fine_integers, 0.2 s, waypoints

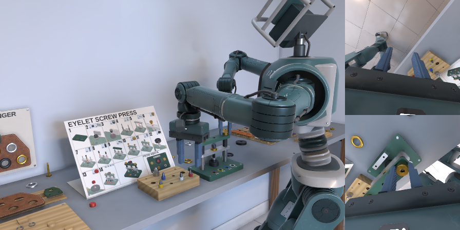R 301 -142 157, 0 0 -100, -93 -38 0, 27. L 348 332 196, 0 -1 -100, 96 -27 0, 45. Base. Camera 134 1192 540, 28 -93 -22, -96 -29 -3
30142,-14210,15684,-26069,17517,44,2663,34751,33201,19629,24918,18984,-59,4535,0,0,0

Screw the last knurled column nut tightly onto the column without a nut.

30080,-14289,15684,-21477,22914,-41,0,34747,33186,19629,24920,18986,-55,4535,-14,-8,0
